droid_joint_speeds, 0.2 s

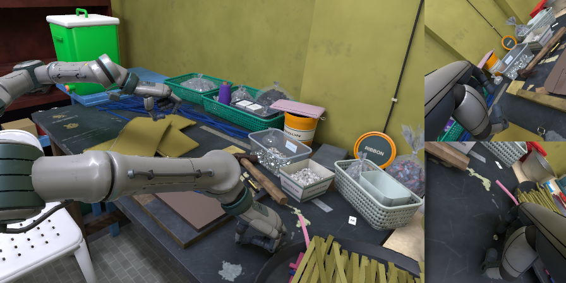R joints 106 8 48 57 82 53 -135, 727 -56 0, -3 0 -100, 100 -9 -3, 16, tips 17 24 104, 16 74 107, 6 36 87, -9 31 78, -18 32 70. L joints 126 94 65 131 -110 -70 69, 528 322 155, 36 10 -93, -93 -4 -37, 6, tips 17 -30 104, 18 -65 105, 6 -36 87, -9 -32 79, -18 -32 70. Torso joints 786. Camera 563 -543 511, 10 89 -45, 99 -10 2

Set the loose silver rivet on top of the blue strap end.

[-0.05, -0.02, 0.00, -0.06, 0.00, -0.02, -0.01, 0.83, 0.000, 0.000, 0.000, -0.001, -0.004, -0.005, 0.000, 0.000, 0.000, 0.000, 0.000, 0.000, 0.000, 0.000, 0.000, 0.00, 0.00, 0.00, -0.01, 0.00, 0.00, 0.00, 0.93, 0.000, 0.000, 0.000, 0.000, 0.000, 0.000, 0.000, 0.000, 0.000, 0.000, 0.000, 0.000, 0.000, 0.000, 0.000, 0.000]
